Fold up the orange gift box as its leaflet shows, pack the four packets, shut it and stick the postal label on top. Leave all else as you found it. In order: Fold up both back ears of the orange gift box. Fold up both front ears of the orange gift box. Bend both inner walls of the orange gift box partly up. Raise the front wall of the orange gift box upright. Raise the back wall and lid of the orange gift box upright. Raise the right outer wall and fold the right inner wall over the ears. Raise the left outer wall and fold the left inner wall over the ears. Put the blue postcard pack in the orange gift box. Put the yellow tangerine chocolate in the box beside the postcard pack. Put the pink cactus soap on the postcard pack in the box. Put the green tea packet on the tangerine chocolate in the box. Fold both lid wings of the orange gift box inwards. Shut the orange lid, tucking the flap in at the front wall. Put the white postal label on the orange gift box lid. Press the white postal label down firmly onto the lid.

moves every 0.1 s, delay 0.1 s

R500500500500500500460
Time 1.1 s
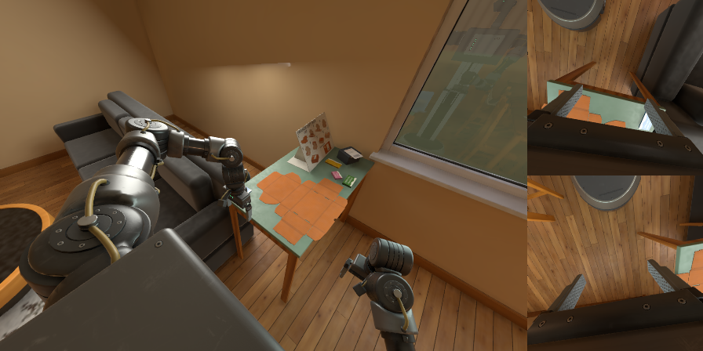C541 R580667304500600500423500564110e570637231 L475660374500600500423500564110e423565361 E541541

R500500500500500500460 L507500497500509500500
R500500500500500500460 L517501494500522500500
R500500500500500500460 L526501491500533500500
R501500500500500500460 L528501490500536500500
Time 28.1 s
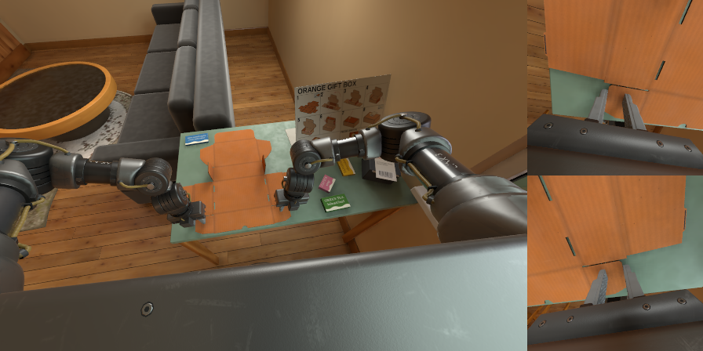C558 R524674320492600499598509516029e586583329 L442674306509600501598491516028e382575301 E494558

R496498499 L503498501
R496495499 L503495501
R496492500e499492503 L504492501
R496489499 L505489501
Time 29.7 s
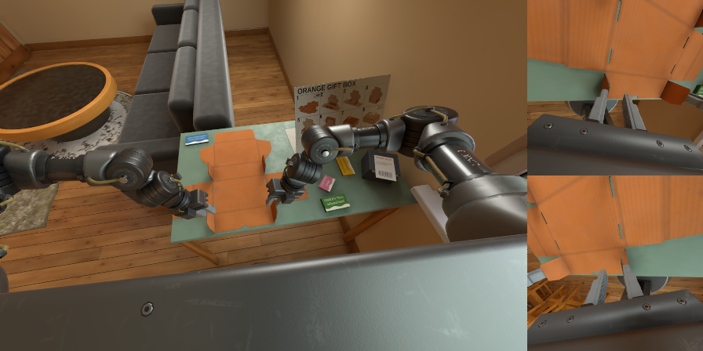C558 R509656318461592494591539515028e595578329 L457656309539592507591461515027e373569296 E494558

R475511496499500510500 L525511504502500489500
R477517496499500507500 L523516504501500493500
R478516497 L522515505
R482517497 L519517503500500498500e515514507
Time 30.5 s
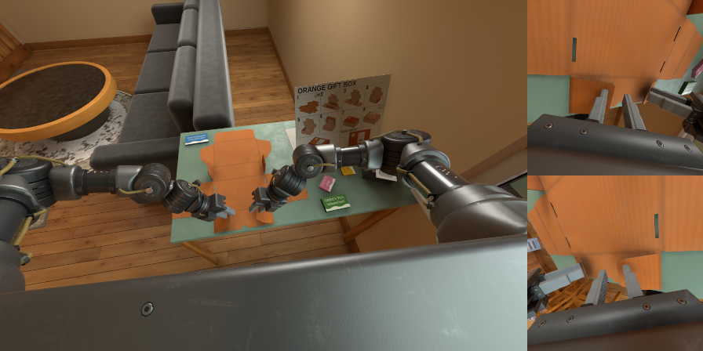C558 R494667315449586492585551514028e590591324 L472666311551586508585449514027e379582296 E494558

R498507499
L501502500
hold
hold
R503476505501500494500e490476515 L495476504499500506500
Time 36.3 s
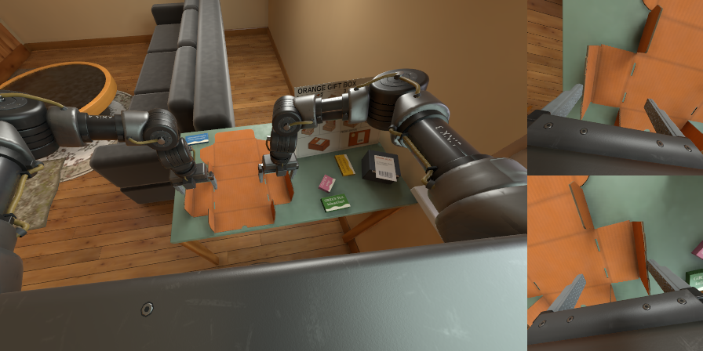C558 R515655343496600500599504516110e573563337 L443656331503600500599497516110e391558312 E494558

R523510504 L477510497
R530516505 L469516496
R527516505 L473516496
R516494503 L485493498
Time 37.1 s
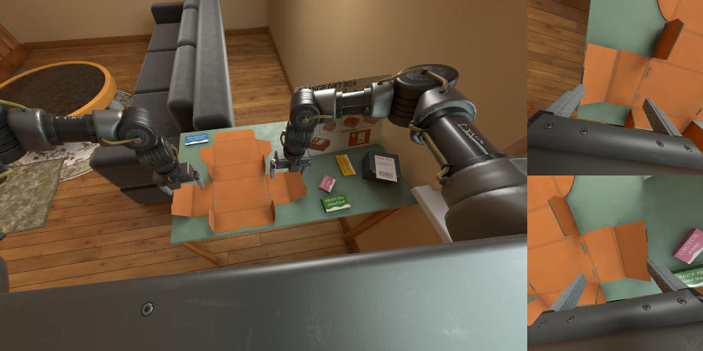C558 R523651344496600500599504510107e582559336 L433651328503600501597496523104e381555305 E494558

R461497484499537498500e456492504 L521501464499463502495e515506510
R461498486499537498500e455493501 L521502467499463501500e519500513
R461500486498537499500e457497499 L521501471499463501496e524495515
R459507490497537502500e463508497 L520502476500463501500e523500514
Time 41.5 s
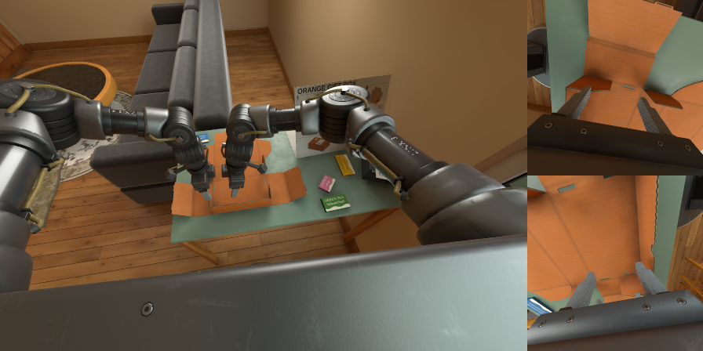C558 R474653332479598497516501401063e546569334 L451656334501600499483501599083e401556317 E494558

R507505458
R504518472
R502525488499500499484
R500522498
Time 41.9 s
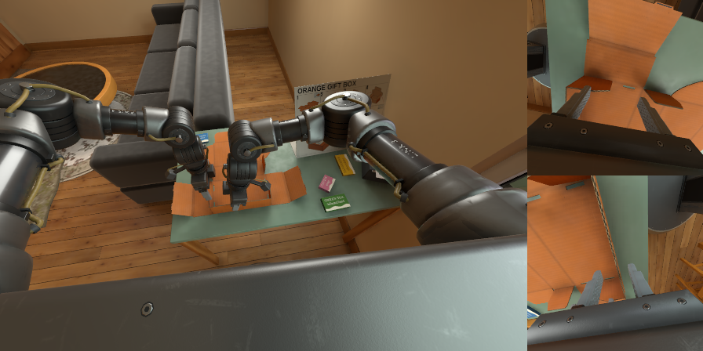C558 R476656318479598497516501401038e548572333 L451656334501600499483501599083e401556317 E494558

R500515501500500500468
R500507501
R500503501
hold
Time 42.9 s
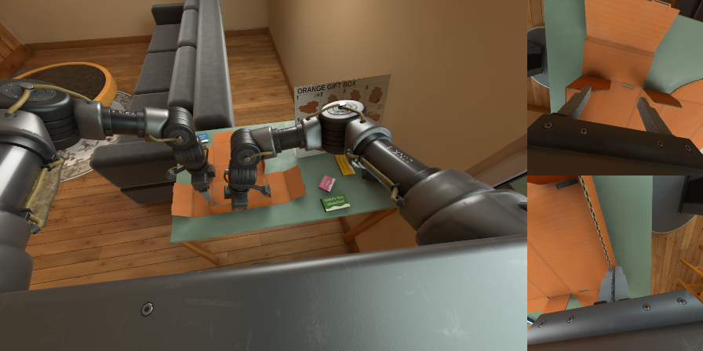C558 R476661318479598497517500401002e548577332 L451657334500600500483500599083e401557317 E494558

hold
hold
L498496508499500500500
L496486521
L493485538498500499500
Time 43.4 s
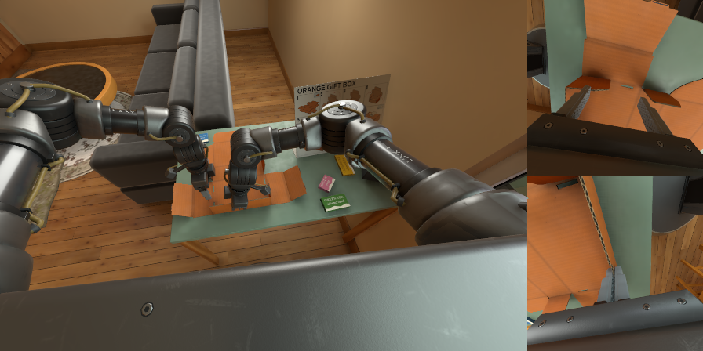C558 R476661318479598497517500401002e548577332 L450655336500600499484501599084e401556318 E494558

L492493547497500499500e517490507
L491499552497500499500
L492501550497500500500
L494502534
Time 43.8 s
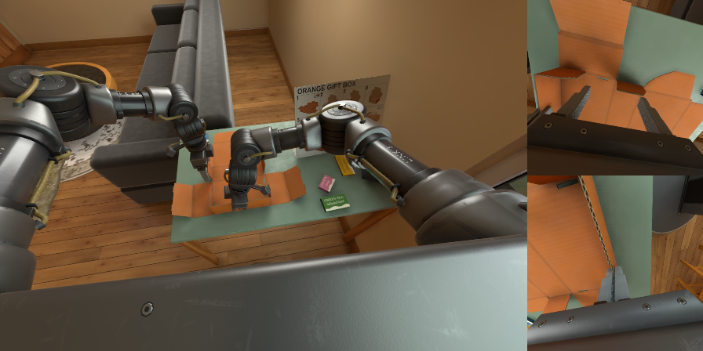C558 R476662318479598497517500401002e548577332 L447652354502600495484505598084e407553320 E494558

L497501519499500500500
L498501507
hold
hold
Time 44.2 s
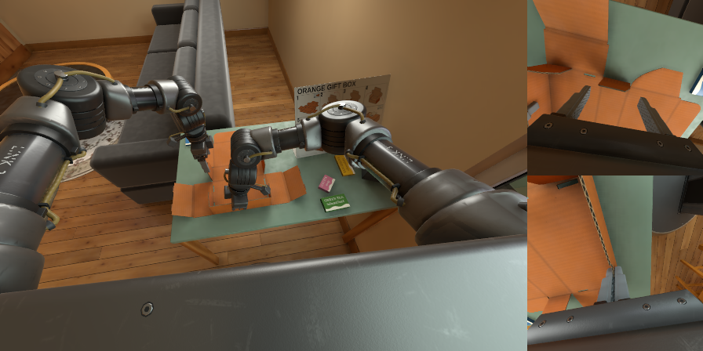C558 R476662319479598497517500401002e548577332 L446652361501600493484507598084e414554322 E494558

hold
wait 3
L499502503
hold
L499502502
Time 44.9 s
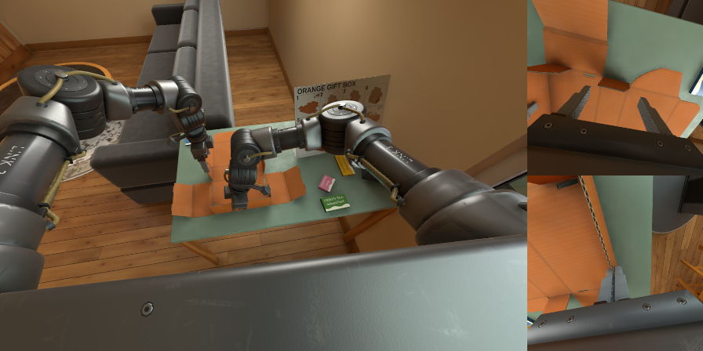C558 R476662318479598497517500401002e548577332 L446653361501600493484507598084e414554322 E494558

hold
hold
L499515500
L498529499499499500500
L499535494
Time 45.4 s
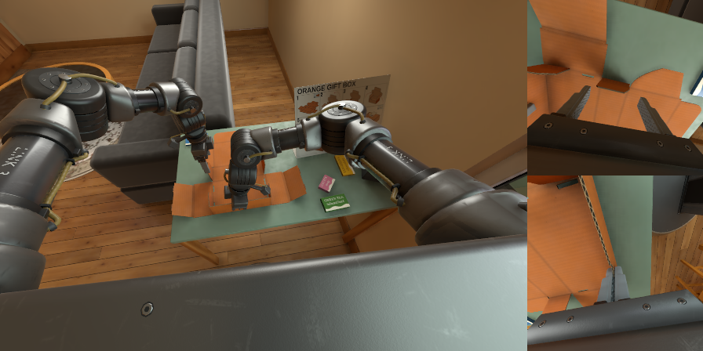C558 R476662319479598497517500401002e548577332 L446656361501600493484507598084e414555322 E494558

L500529491500499500500
L501514490
L501499493
L501490493
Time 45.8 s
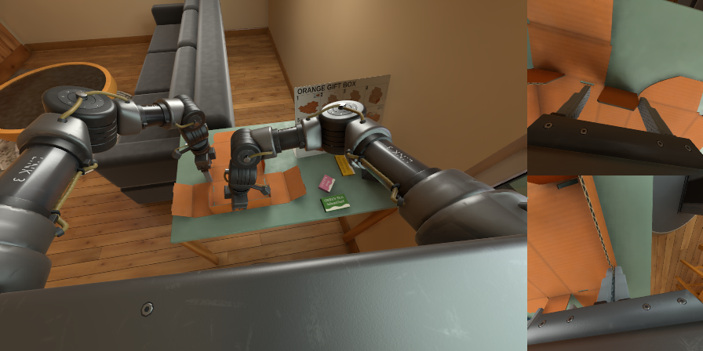C558 R476662318479598497517500401002e548577332 L446665358501600493482507598084e415563321 E494558

L501489491
L502488488
L502488485
L503489482e489489498
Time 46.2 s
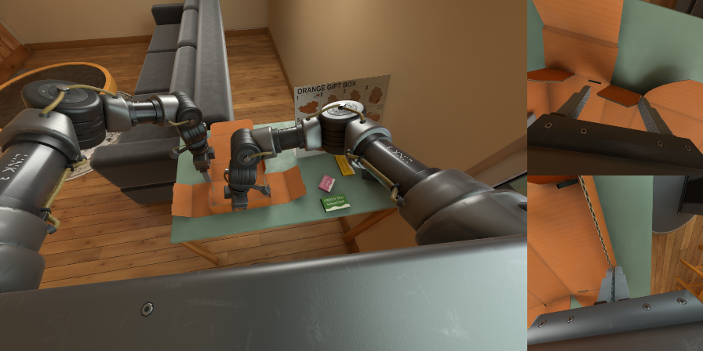C558 R476662318479598496517500401002e548577332 L447660354501600494482506598085e411559320 E494558

L503491479
L503493478
L503496478
L503499477
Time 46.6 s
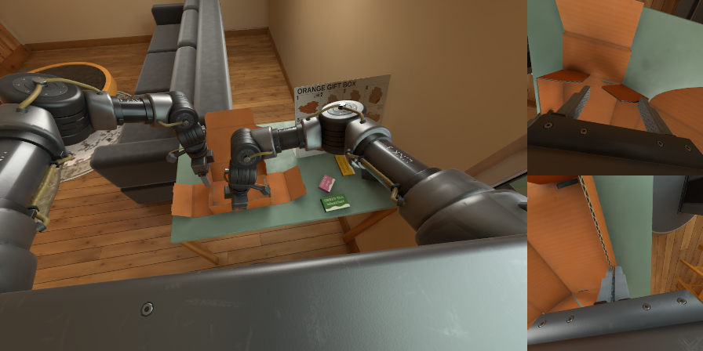C558 R476662318479598496517500401002e548577332 L448655347501600495482505598085e406555319 E494558

L504502477
L504504478
L503507479
L503509480
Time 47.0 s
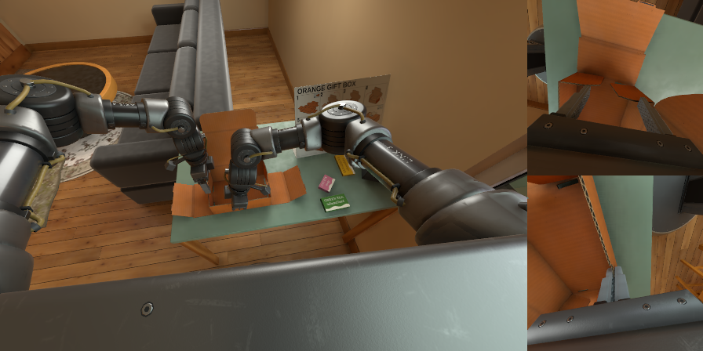C558 R476662319479598497517500401002e548577332 L450654339501600495482505598084e402555318 E494558

L502511482498500500500
L501513489501500501500
L499513495504500501500
L499511499503501500500
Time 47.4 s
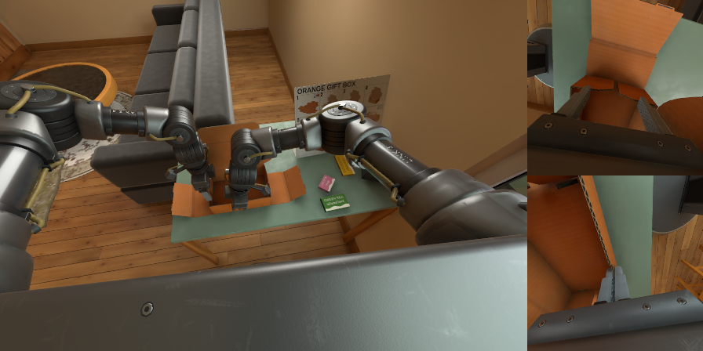C558 R476662319479598497517501401002e548577333 L451656333500600498482502598084e401557318 E494558

hold
hold
R499505501499501500522
R501499502500500500523
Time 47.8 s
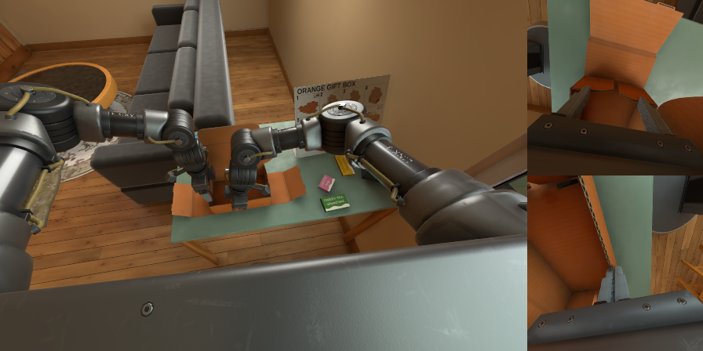C558 R476662319479598497517501401002e548577332 L451657333500600501482499598084e400558317 E494558

R508480504500498499500
R519460507502494497516e510465512
R534463513505485493500e510450514
R545481517507476488507e509454511
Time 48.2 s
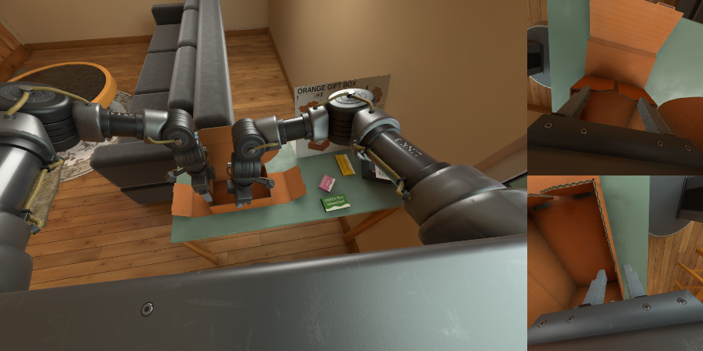C558 R481652320482598498522502403032e550571334 L451657333500600501482499598084e400557317 E494558

R550495520508472486500e506460507 Le503503501
R549499521508471486507e502465504
R549499522508471486500e505470503
R550499522508471486507
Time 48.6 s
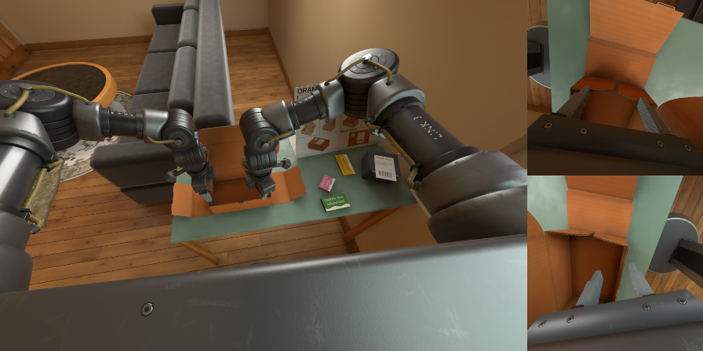C558 R501649327499600506558505419046e553554338 L451656333500600501482499598084e400557317 E494558

R551500523509471487500
R553500526509470489507
R555501528509469493500
R556501529508469496507
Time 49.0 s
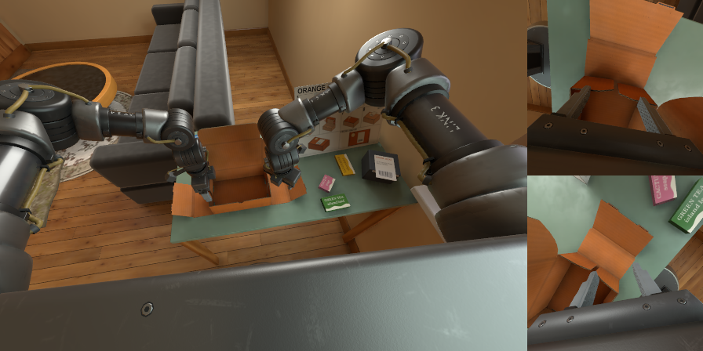C558 R522648337510597521587502450060e560547339 L451656333500600501482499598084e401557317 E494558

R557502530508469498500e571494495
R556502530508470498507e580500487
R555501529509469498500
R552501527508471498500
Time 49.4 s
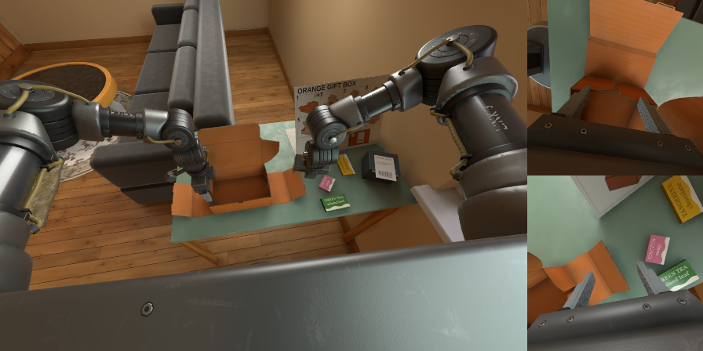C558 R545649348501594534600502491074e588546337 L451657333500600501482499598084e400557317 E494558

R538501520506479499500
R520501511503488499500e538508482
R505501505
hold
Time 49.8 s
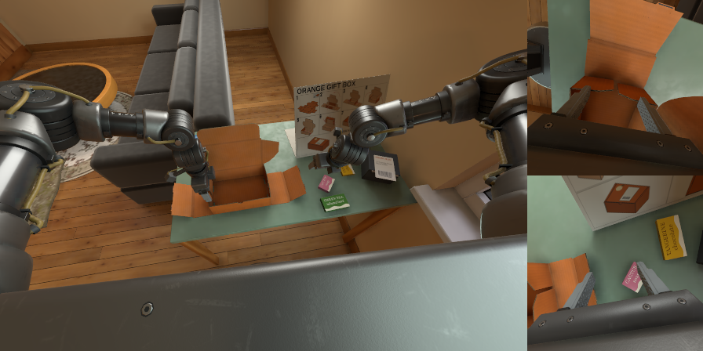C558 R558649355493591540599501516074e613549327 L450657333500600501482499598084e400557317 E494558

R499501502500500500500 L498509501499500500500
hold
hold
hold
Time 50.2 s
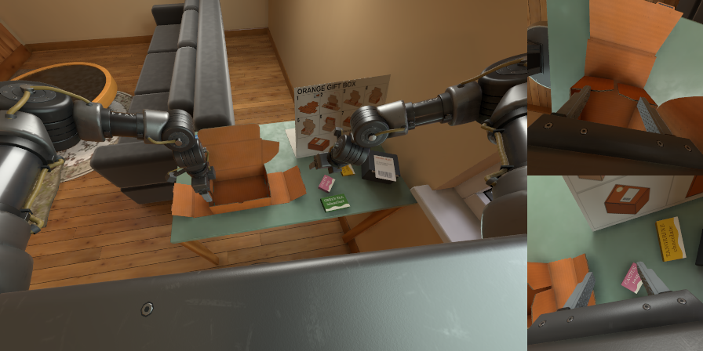C558 R558649355493591540599500517074e615549326 L451657333500600501482499598084e400557317 E494558

hold
hold
hold
R498502503
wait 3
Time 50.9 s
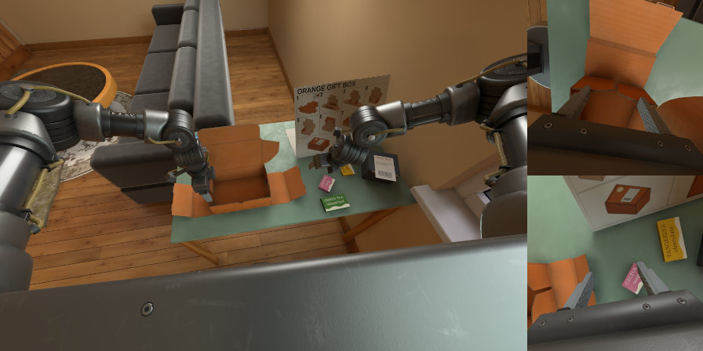C558 R558649355493591540599500517074e614550326 L451657333500600501482499598084e400557317 E494558

R495514501500500500491
R491528501500500500486
R489537500
R488536500
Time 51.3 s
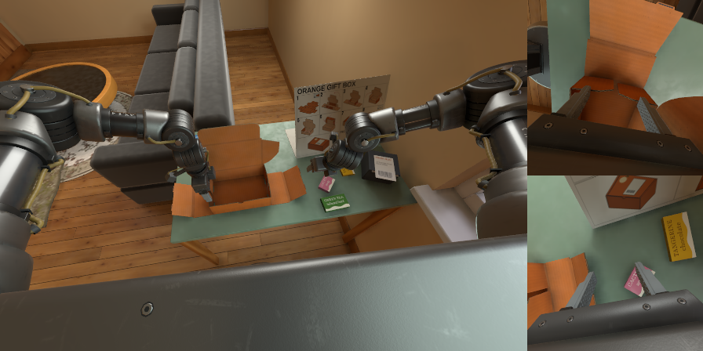C558 R556656355493591540599500517062e613554327 L451657333500600501482499598084e400557317 E494558

R488535499e490533500
R487533499499499501500e494531498
R487519499498499507500
R485503499497500515512
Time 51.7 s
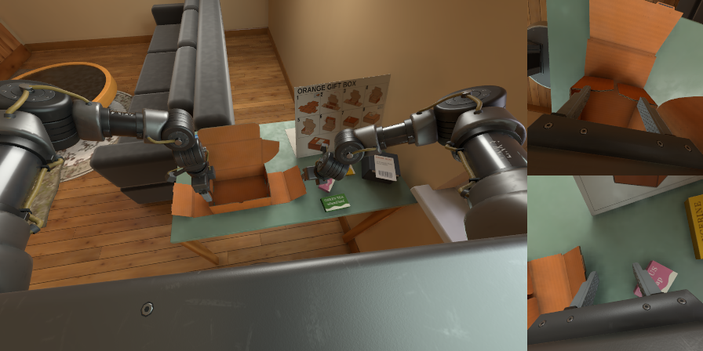C558 R551669354492591539598501517060e608566327 L451656333500600501482499598084e400557317 E494558

R483491498497500520500
R482487498497500520515
R479485497497500520500
R476482498497500520500
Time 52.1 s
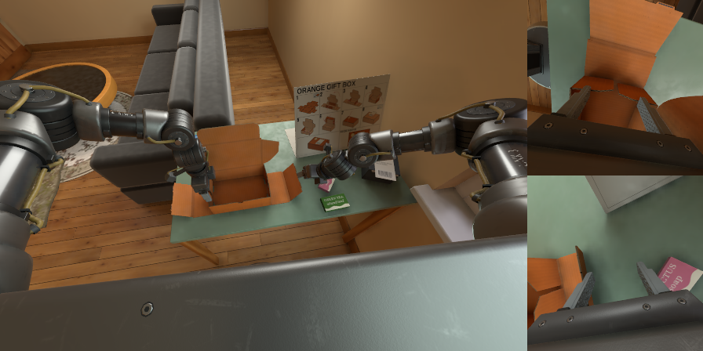C558 R545666353469588536595527516074e618568322 L451656333500600501482499598084e400557317 E494558

R472480497497500520500
R467480496496500520500
R463483495496500520500
R460486495497499519500e496512499
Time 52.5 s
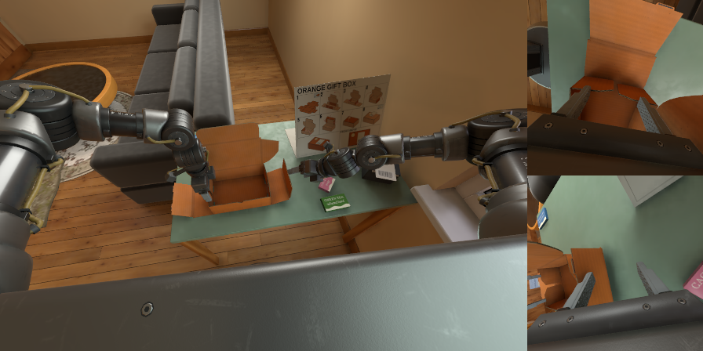C558 R534658351446578532584552514074e623570317 L451656333500600501482499598084e400557317 E494558

R458489495498499513500
R458490494
R458494494
R459498494
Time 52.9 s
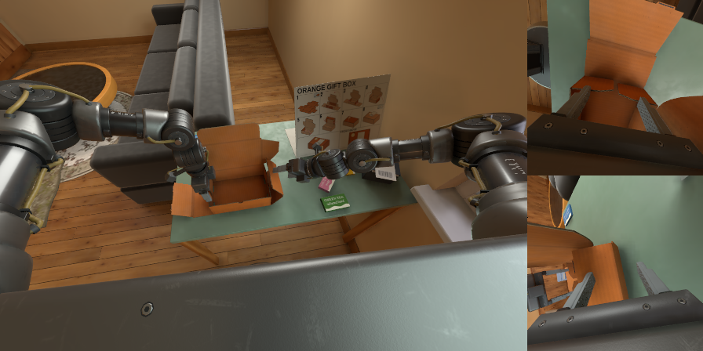C558 R518653348435570530575565513074e619574318 L451656333500600501482499598084e400557317 E494558

R463506495
R468511496500500499495e470511512
R476515497
R485515499500500498485
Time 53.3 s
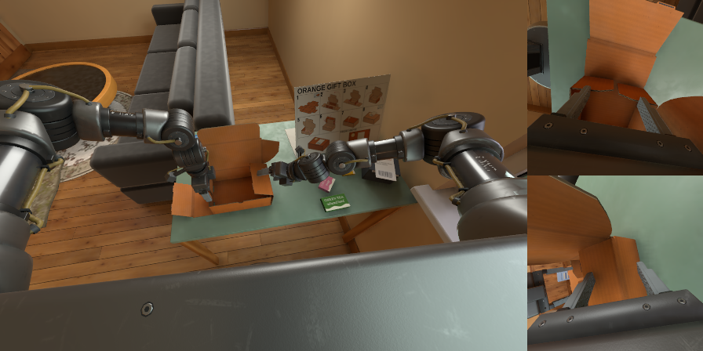C558 R503655346435570530575564514074e608578324 L451656333500600501482499598084e400557317 E494558

R495516500501500492500
R499515501502500485488
R500516501503500481500
R500515501503500481490
